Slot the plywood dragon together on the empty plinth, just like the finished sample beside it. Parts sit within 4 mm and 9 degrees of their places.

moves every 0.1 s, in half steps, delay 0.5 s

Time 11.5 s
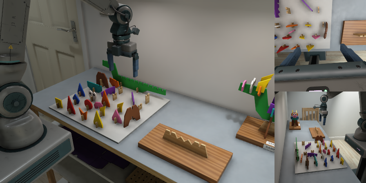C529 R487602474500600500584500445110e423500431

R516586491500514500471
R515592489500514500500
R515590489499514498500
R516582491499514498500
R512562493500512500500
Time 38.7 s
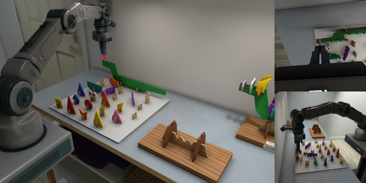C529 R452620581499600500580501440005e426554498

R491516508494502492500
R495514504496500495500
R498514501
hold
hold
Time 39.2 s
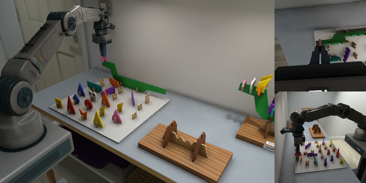C529 R451624582503600497580496441005e424558500

hold
R502504499499500498500
R502506499
R502510499
R502514499
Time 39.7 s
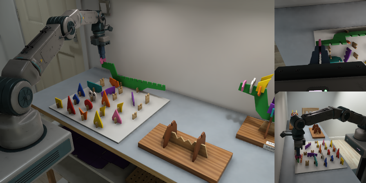C529 R450626583506600495580492441005e423561501

R502516499
R502518499
R504516498
R504518498
R504518498
R502516499
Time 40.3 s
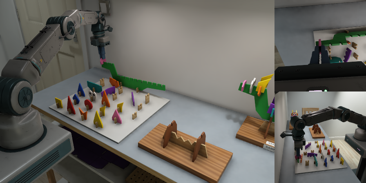C529 R450628583507600495580492441005e423561502

hold
R502506499
hold
hold
R506500498499500503500
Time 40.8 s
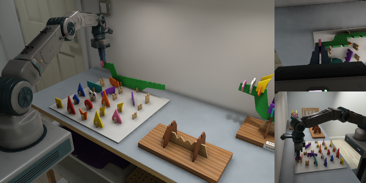C529 R450631583507600495580492441005e423562502

R507494497502500504500
R510488493505502507500
R511486491506502508500
R509486492506500508500
R507490495505498507500
hold
R500498500501500502510
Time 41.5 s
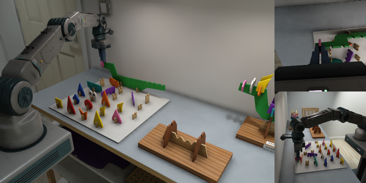C529 R451631583505600496580494441005e424560501

hold
R500496500
R501484497
R503470497
R500460489
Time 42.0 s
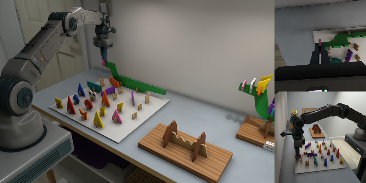C529 R453628581499600500580501441010e426556499

R498462481500494500500
R495472472500482500500
R495486463500468500500
R493498457500462500500
R493506453500460500509
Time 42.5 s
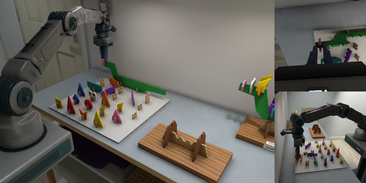C529 R453624581499600500580501440015e426554497

R492510451500460500500
R490514450500460500500
R489516448499462498500
R491518447499462498500
R492518447498462501500
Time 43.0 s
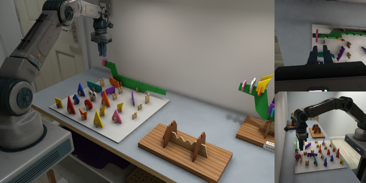C529 R451620573499600500591501460015e426540490

R491520447498460501500
R490522446500460500500
R490522446500460500500
R490522446500462500500
R491524447500462500500
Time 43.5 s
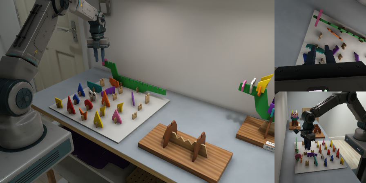C529 R449624559500600500600500493024e426529481

R491524447500462500500
R492524447500460500500
R491524449500460500500
R490526450498462501500
R492524451498462501500
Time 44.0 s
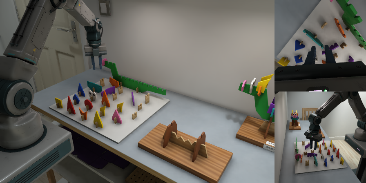C529 R446630546500600500596500528024e427522474

R493524453500462500500
R494524455500462500500
R492526460500464500500
R495532467500474500500
R494532476500486500500
